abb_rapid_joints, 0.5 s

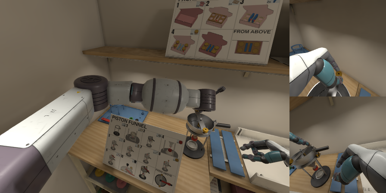R joints 58 100 -80 119 17 1 125, 517 -446 175, 27 71 -65, 93 -36 0, 10, tips 21 37 153, 23 80 154, 8 54 93. L joints 98 8 -95 96 38 -81 140, 725 -252 269, 31 -49 -82, -83 -55 1, 10, tips 23 -36 154, 24 -77 156, 9 -55 85. Torso joints 553. Base. Camera 139 8 695, 85 9 -52, 10 -99 0
T_ROB_R: MoveAbsJ [57.6,99.7,-80.2,119.2,16.8,0.9,124.8], vmax, fine, tool0;
T_ROB_R: g_MoveTo 9.9;
T_ROB_R: Set_thumb [21.0,36.7,153.2];
T_ROB_R: Set_index [23.2,79.7,154.5];
T_ROB_R: Set_middle [8.1,54.4,92.8];
T_ROB_L: MoveAbsJ [97.9,8.2,-95.0,95.5,37.7,-81.5,139.6], vmax, fine, tool0;
T_ROB_L: g_MoveTo 9.8;
T_ROB_L: Set_thumb [22.6,-35.5,153.6];
T_ROB_L: Set_index [23.7,-76.5,155.5];
T_ROB_L: Set_middle [9.0,-54.9,85.1];
Set_torso [552.6];
Set_base [0.0,0.0,0.0];

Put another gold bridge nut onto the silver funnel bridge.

T_ROB_R: MoveAbsJ [57.6,99.6,-80.4,119.2,16.8,1.0,124.8], vmax, fine, tool0;
T_ROB_R: g_MoveTo 10.1;
T_ROB_R: Set_thumb [21.0,36.4,153.2];
T_ROB_R: Set_index [23.0,79.5,154.4];
T_ROB_R: Set_middle [8.0,54.5,93.0];
T_ROB_L: MoveAbsJ [98.5,14.7,-95.6,96.5,41.4,-60.8,121.7], vmax, fine, tool0;
T_ROB_L: g_MoveTo 0.0;
T_ROB_L: Set_thumb [23.8,-42.5,152.6];
T_ROB_L: Set_index [24.7,-69.0,153.5];
T_ROB_L: Set_middle [9.0,-54.9,82.5];
Set_base [0.0,-0.1,0.0];
